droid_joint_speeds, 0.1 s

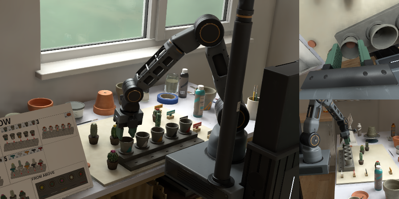R joints -48 15 125 -18 35 76, 339 256 120, 20 -5 -98, -23 -97 0, 40. Torso joints 434. Base. Camera -858 1238 846, 69 -63 -35, -65 -75 7

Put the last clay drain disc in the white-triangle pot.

[-0.05, 0.11, -0.21, 0.16, -0.09, -1.11, 0.52, 0.000, 0.000, 0.000, 0.00]
